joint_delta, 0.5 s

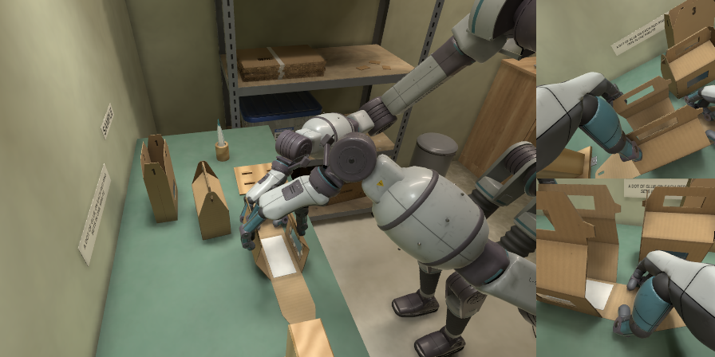R joints 46 24 -34 92 37 -56 40, 763 -33 0, -3 51 -86, 100 3 -2, 20, tips 26 30 132, 26 86 133, 9 54 91. L joints 57 28 -35 105 22 -85 44, 773 123 153, 6 -9 -99, -100 -6 -6, 96, tips 22 0 155, 30 -115 155, 6 -120 155. Torso joints 503. Base. Camera 895 598 697, -16 -77 -62, -98 21 0

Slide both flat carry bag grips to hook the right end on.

R499498498492501502498502t499499501i499503502m500500500 L501499503503517478499485t500490500i500508500m500506500 B500500500
